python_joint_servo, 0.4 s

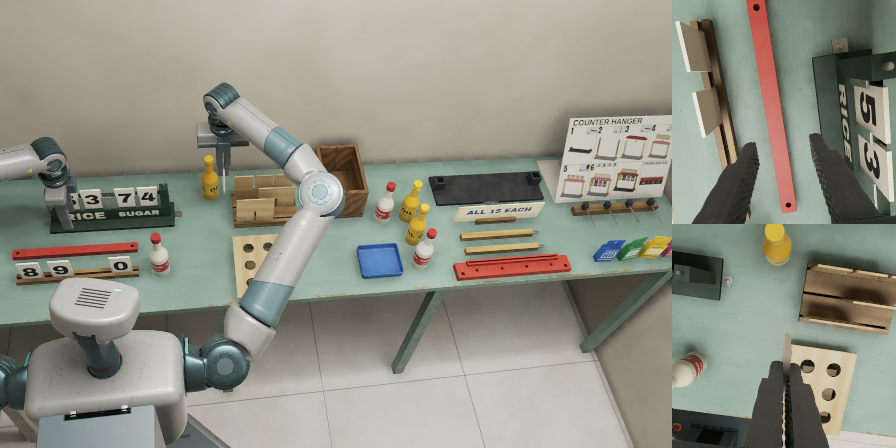R joints 126 39 -109 86 -63 97 -136, 626 -274 308, 0 0 -100, 0 -100 0, 4. L joints 121 29 -119 100 -65 74 -29, 605 150 162, 1 0 -100, 100 0 1, 50. Torso joints 598. Base. Camera -520 -216 1699, 55 -20 -81, -16 -98 13
right.servo_j([2.206, 0.675, -1.907, 1.496, -1.097, 1.688, -2.375])
right.gripper.move(0.004)
left.servo_j([2.112, 0.502, -2.072, 1.741, -1.140, 1.298, -0.510])
left.gripper.move(0.050)
torso.move(0.598)
base.move(0.000, 0.000, 0.000)

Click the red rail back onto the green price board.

right.servo_j([2.207, 0.675, -1.907, 1.496, -1.097, 1.689, -2.375])
right.gripper.move(0.000)
left.servo_j([2.007, 0.516, -2.143, 1.830, -1.270, 1.164, -0.429])
